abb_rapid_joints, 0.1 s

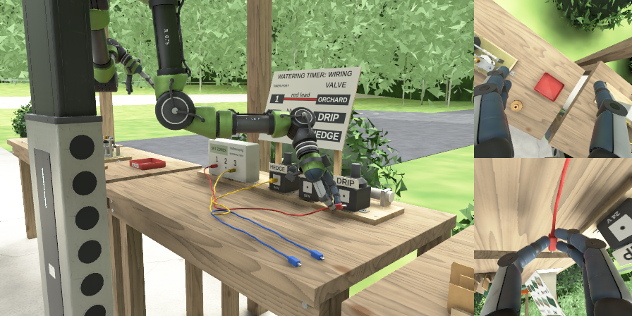R joints 36 -4 93 -40 -86 -48, 377 -538 73, 32 -35 -88, 89 43 15, 7, tips 0 -13 144, 12 11 146, -12 11 146. L joints 58 36 87 61 -114 80, 511 656 386, 46 9 -88, 43 -90 12, 126, tips 0 75 145, 12 -74 147, -12 -74 147. Torso joints 809. Base. Camera -496 -1076 373, 68 71 -17, 72 -69 -1
T_ROB_R: MoveAbsJ [36.1,-3.6,92.5,-39.6,-86.0,-48.2], vmax, fine, tool0;
T_ROB_R: g_MoveTo 6.5;
T_ROB_R: Set_thumb [0.0,-12.7,144.2];
T_ROB_R: Set_index [11.5,10.9,146.1];
T_ROB_R: Set_middle [-11.5,11.0,146.4];
T_ROB_L: MoveAbsJ [58.1,36.4,86.6,60.6,-113.9,80.0], vmax, fine, tool0;
T_ROB_L: g_MoveTo 126.1;
T_ROB_L: Set_thumb [0.0,75.2,145.4];
T_ROB_L: Set_index [11.5,-74.1,146.5];
T_ROB_L: Set_middle [-11.5,-74.1,146.5];
Set_torso [809.0];
Set_base [0.0,0.0,0.0];

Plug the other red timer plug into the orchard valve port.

T_ROB_R: MoveAbsJ [26.2,-13.0,100.8,-47.6,-76.1,-51.7], vmax, fine, tool0;
T_ROB_R: g_MoveTo 0.0;
T_ROB_R: Set_thumb [0.0,10.2,131.2];
T_ROB_R: Set_index [11.5,-7.0,137.1];
T_ROB_R: Set_middle [-11.5,-9.0,136.4];
T_ROB_L: MoveAbsJ [58.0,36.4,86.5,60.6,-113.9,80.0], vmax, fine, tool0;
Set_base [0.1,0.0,0.0];
